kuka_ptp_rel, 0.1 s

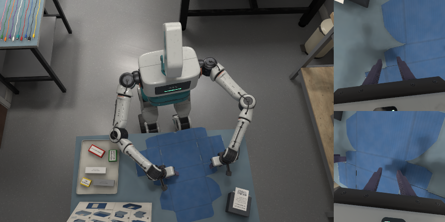R joints 68 23 -56 67 81 -88 37, 577 -88 37, 0 42 -91, -1 -91 -42, 50. L joints 94 29 -102 68 103 -79 37, 577 180 38, 0 -11 -99, 0 -99 11, 50. Torso joints 292. Base. Camera 814 -216 1654, -37 11 -92, 22 98 2

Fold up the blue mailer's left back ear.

R: PTP_REL {A1 -0.45, A2 -0.31, A3 -0.08, A4 -0.81, A5 -0.32, A6 0.52, A7 -0.68}
R: GRIP(49.7)
L: PTP_REL {A1 -0.26, A2 -0.14, A3 -0.03, A4 -0.28, A5 -0.05, A6 0.16, A7 -0.14}
